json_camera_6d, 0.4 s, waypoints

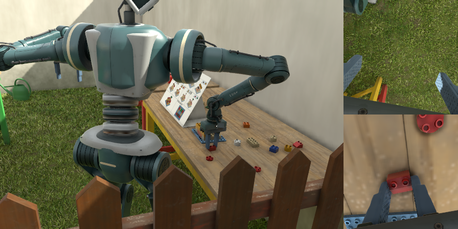R 183 141 1348, -3 92 38, -91 12 -39, 31. L -492 -176 1403, -2 93 37, -93 -15 32, 110. Base. Camera 653, 2 -93 -37
{"right": {"position": [0.183, 0.141, 1.348], "rotation": [0.406, 0.360, -0.840, -0.913, 0.125, -0.388], "gripper": 0.031}, "left": {"position": [-0.492, -0.176, 1.403], "rotation": [-0.355, 0.340, -0.871, -0.935, -0.152, 0.321], "gripper": 0.110}, "base": [0.000, 0.000, 0.000]}

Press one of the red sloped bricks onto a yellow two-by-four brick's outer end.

{"right": {"position": [0.177, 0.085, 1.360], "rotation": [0.374, 0.365, -0.853, -0.927, 0.113, -0.358], "gripper": 0.000}, "left": {"position": [-0.492, -0.176, 1.403], "rotation": [-0.355, 0.340, -0.871, -0.935, -0.152, 0.321], "gripper": 0.110}, "base": [0.000, 0.000, 0.000]}
